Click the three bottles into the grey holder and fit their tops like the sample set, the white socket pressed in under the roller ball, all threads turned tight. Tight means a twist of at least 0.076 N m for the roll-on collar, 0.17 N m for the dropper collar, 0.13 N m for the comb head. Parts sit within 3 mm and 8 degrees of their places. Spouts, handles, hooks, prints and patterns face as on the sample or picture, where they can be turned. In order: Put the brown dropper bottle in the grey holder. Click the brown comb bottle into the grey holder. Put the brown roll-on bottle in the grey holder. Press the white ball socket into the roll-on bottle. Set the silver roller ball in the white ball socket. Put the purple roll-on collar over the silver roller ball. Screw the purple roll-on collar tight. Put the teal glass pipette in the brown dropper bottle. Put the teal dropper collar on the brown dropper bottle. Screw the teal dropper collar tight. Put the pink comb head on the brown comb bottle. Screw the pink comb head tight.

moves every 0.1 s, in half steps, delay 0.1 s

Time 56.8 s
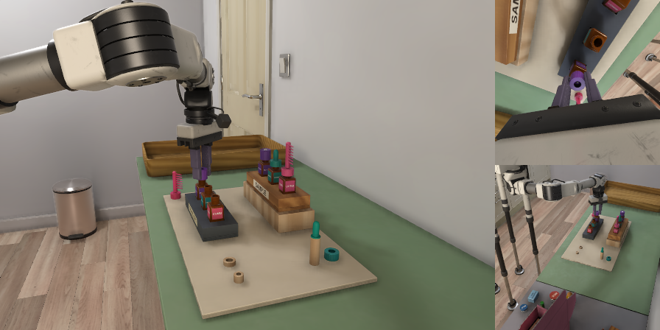C515 R472564465500600501440501420026e465492376

R499500498499612503500
R497500499500612500500
R497500499500612500500e491468508
R497500499501612502500e497486502
R499500498501612502500e502504499
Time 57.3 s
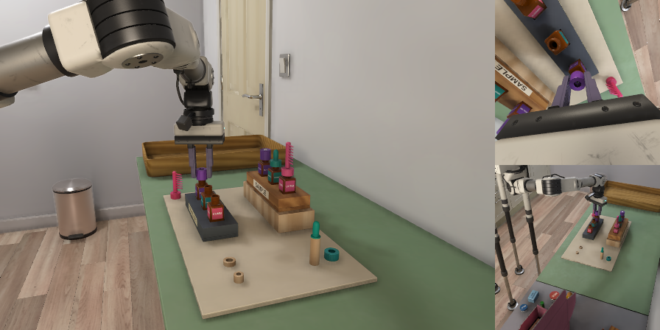C515 R471564465500600500401500512026e464485377

R499500498501612502500
R500500500501612502500e497492502
R498500501500612500500e502508496
R498500501500612500500
R500500500501612502500e499496498
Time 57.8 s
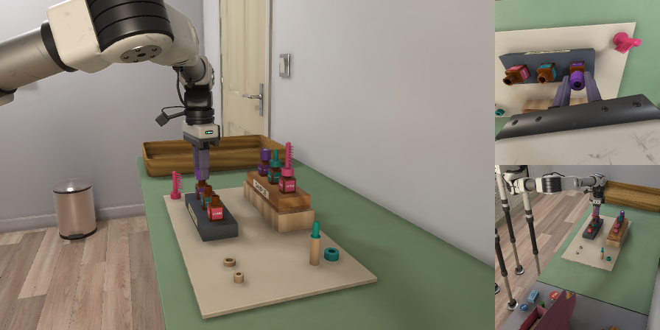C515 R471564465500600500461500592026e464485377

R500500500502610499500e502508496
R500500500502610499500
R500500500503612501500
R500500500500610500500
R500500500500602500500
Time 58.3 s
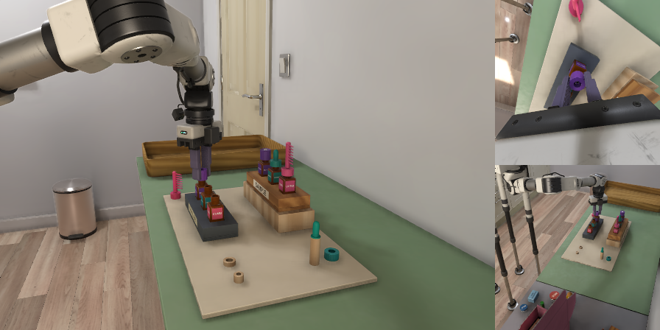C515 R471564465499600500560500580026e463484377

R500500500502588499512
R500500500500552500500
R500500500500518500500
hold
R500500500502494499500
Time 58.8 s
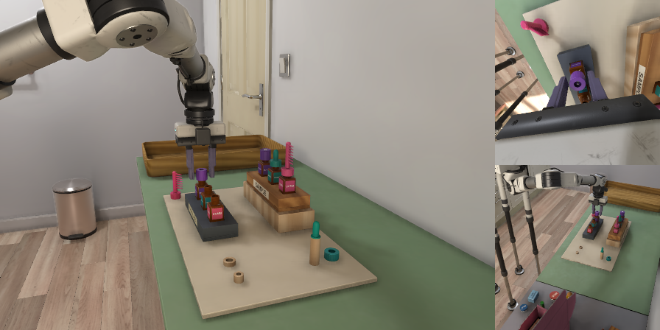C515 R471564465499600500595501530038e462479379

R500500500500466500500e505514497
R500500500500434500500
R501500502499410498500
R500500500499396498500
R500500500500390500500
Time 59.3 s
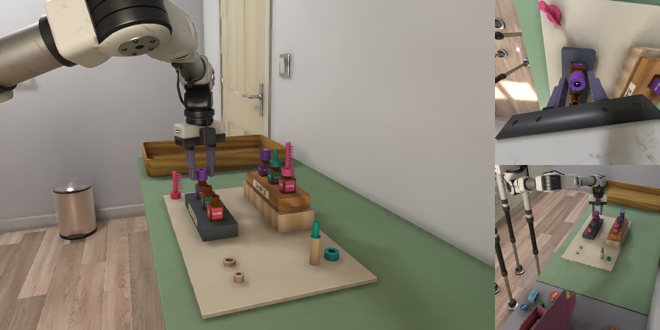C515 R471564466500600500574500567038e463483378

R500500500500388500500
R500500500500388500500
R500502500500390500500
R500500500500390500500
R500500500500388500500
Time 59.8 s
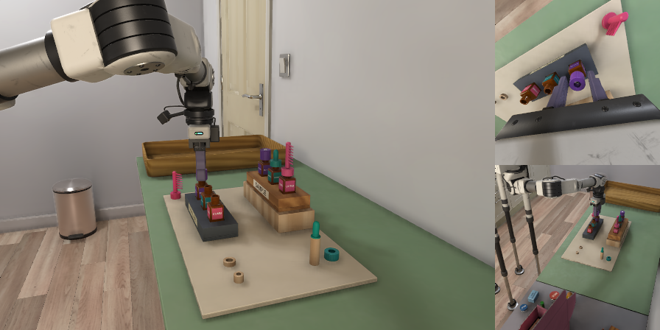C515 R471564466499600500480500598038e465489376

R500500500500388500500
R500500500500388500500
R500500500500388500500
R500500500500388500500
R500500500500390500500
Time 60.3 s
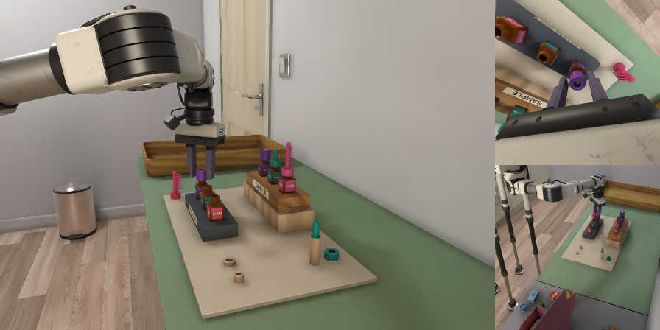C515 R471564466499600500405499531038e466494376

R500500500500390500500
R500502500500388500500
R500502500500388500500
R500500500500388500500
R500498500500390500500
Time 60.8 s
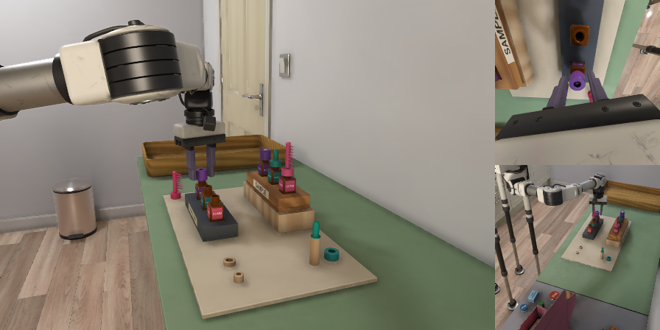C515 R471564466500600500425500434038e467499375

R500500500500402500500
R500500500500420500500
R500500500500454500500
R500500500500484500500
hold
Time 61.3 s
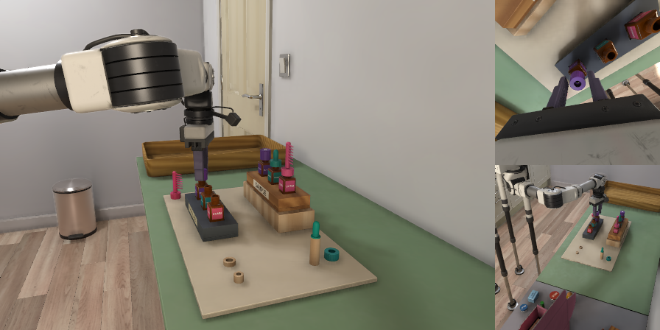C515 R471564466500600500494500400038e467501375

R500500500500500500485
hold
hold
hold
hold
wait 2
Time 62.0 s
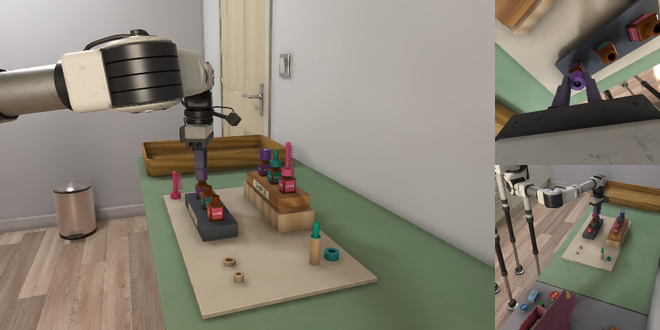C515 R471564466500600500495500400026e467501375

R500500500500500500496
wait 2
R500500500500532500500
R500500500500568500500
R500500500500592500500e500498500
R500500500500604500500
R500500500500610500500
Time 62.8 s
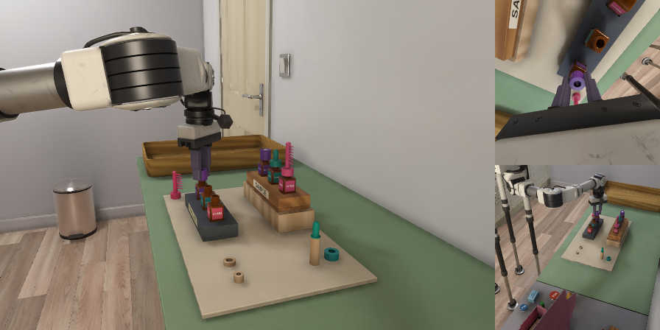C515 R471564466500600500445500416026e467500375

R500500500500612500500
R500500500500612500500
R499500498500610500500
R497500499500610500500
R497500499500612500500
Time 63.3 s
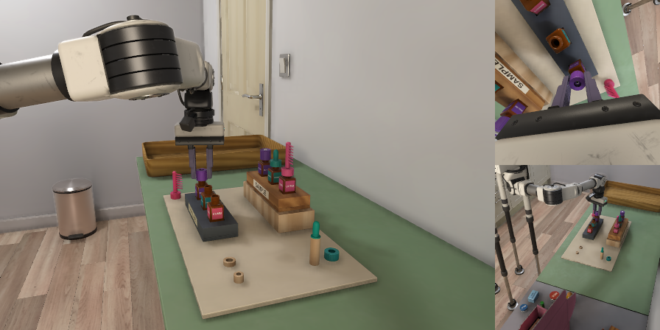C515 R471564466500600500400500505026e467497375

R497500499500612500500
R497500499500612500500
R497500499500612500500
R497500499500610500500
R498500501500610500500
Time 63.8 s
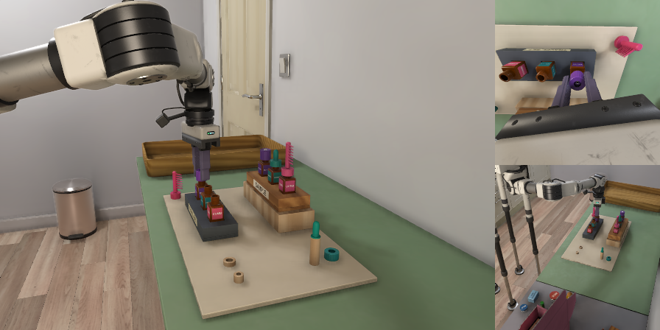C515 R471564465500600500455500589026e466492376

R498500501500612500500
R498500501500612500500
R498500501500610500500
R498500501502610499500
R498500501502610499500
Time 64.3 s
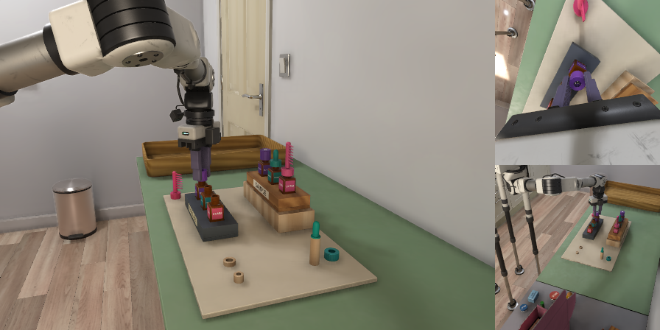C515 R471564465500600500554500584026e464486377

R498500501500598500500
R498500501500580500512
R498500501500546500500
R498500501502516499500
hold
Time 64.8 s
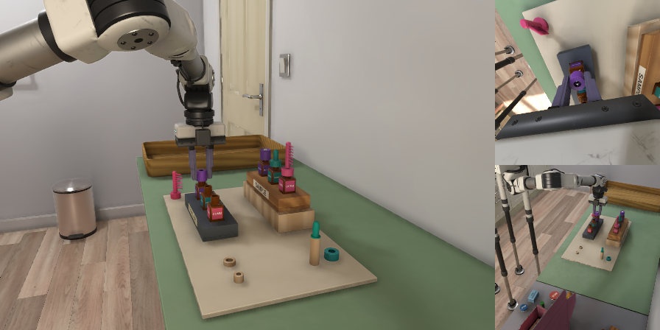C515 R471564465500600500595500531026e462480379

hold
hold
R500500500500496500500
R500500500500476500500
R500500500500450500500
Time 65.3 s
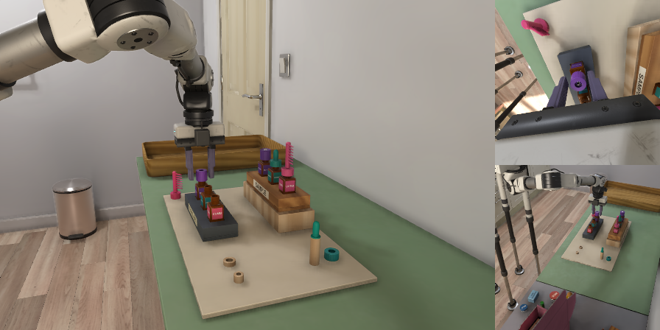C515 R471565466500600501594500534038e462480379

R502500499500422500500
R502500499500400500500e510532493
R500500500499392498500
R500502500499390498500
R500500500500388500500
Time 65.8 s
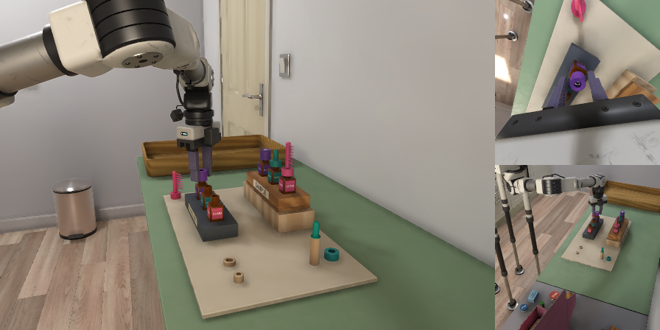C515 R471564466500600500539500592038e464486377

R500500500500388500500
R500500500500388500500
R500500500500388500500
R500500500500390500500
R500500500500390500500
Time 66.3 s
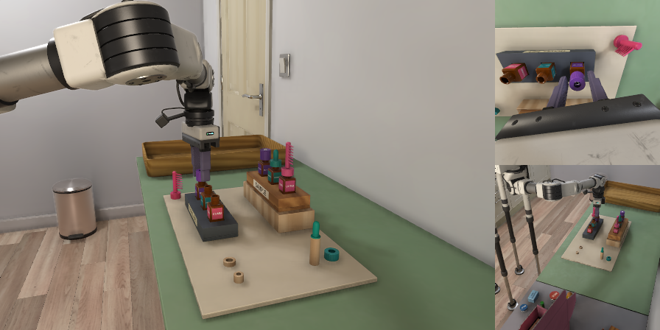C515 R471564465499600501439499580038e466492376

R500500500499388498500
R500502500500388500500
R498500501500388500500
R500500500500388500500
R500500500500388500500
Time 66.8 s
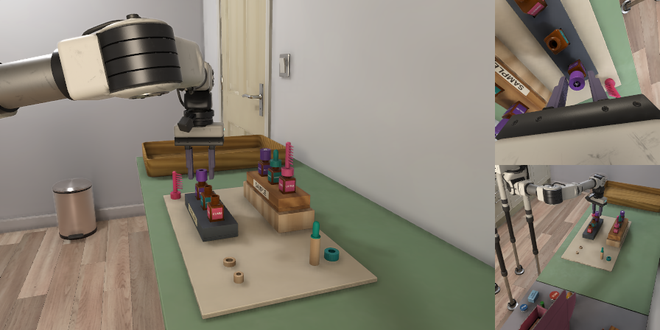C515 R471564466500600500401500488038e467496375

R500500500500390500500
R500500500500390500500
R500500500500392500500
R500500500500410500500
R500500500500436500500
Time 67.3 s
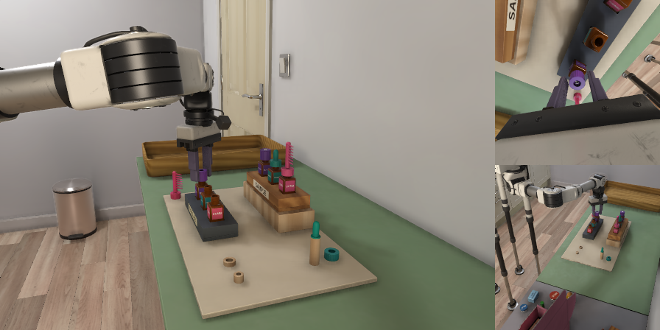C515 R471564466500600500458500409038e467500375

R500500500500466500500
R500500500500488500500
hold
R500500500500500500485
hold
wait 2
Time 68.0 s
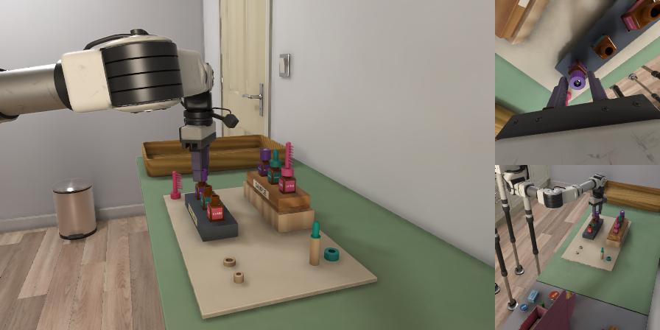C515 R471564466500600500479500402038e467501375

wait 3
R500500500500500500496
hold
hold
R500500500500524500500
R500500500500552500500
R500500500500580500500
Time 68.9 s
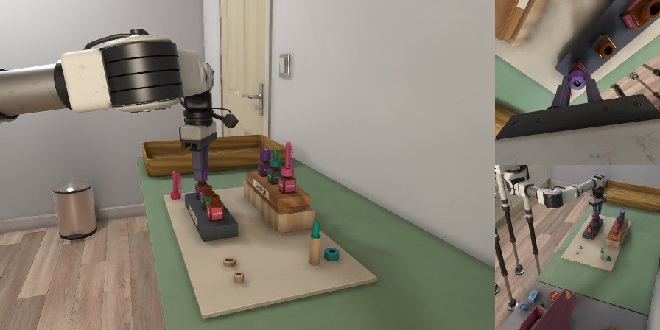C515 R471564466500600500473500404026e467501375

R500500500500600500500e499496503
R500500500500608500500
R500500500500610500500
R500500500500612500500
R500500500500612500500
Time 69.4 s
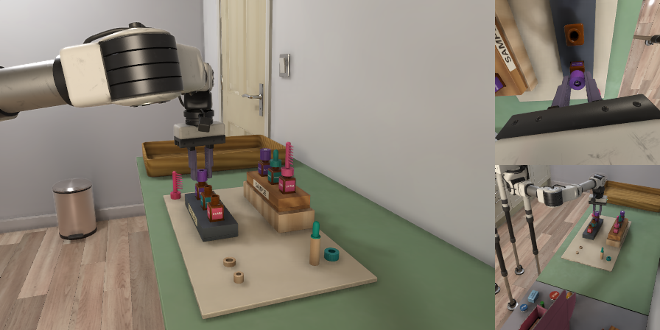C515 R471565466500600500408500462026e467498375

R500500500500612500500
R498500501501612502500
R497500499501610502500
R497500499500610500500
R497500499500612500500
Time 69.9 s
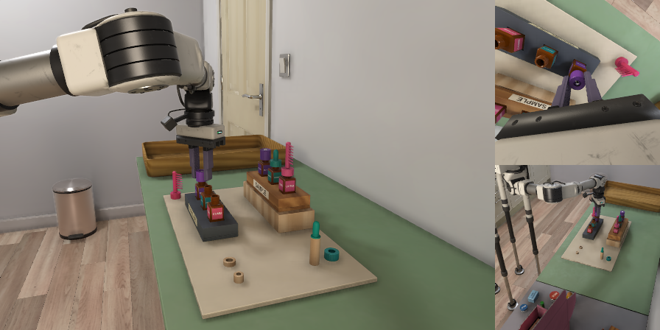C515 R472565466500600500421500561026e466494376

R497500499501612502500
R497500499501610502500
R498500501500610500500
R497500502500612500500
R497500502503612501500
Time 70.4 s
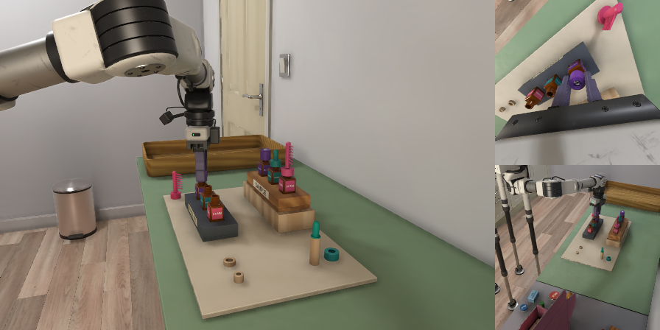C515 R472565465500600500512500599026e465488377

R497500502502612499500
R497500502500608500500
R497500502503588501500e496486501
R497500502502564499511
R498500504500534500500
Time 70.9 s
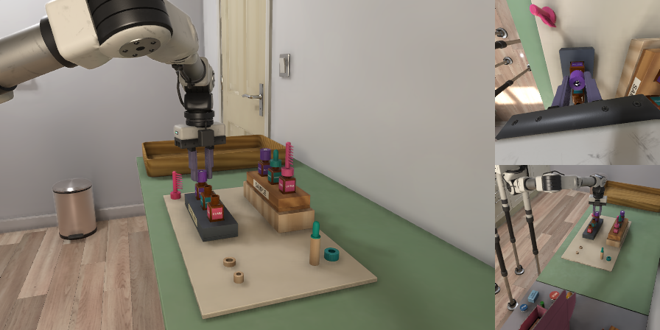C515 R471565465500600500589500545026e463482378

hold
hold
R500500500502494499500
R500500500502466499500
R500500500500434500500
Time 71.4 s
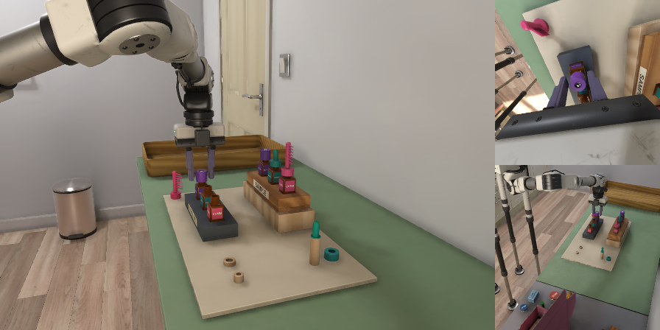C515 R471565466500600500595500532037e463482379

R502502499500410500500
R502500499500396500500
R500500500500390500500
R500500500500388500500
R500500500500388500500
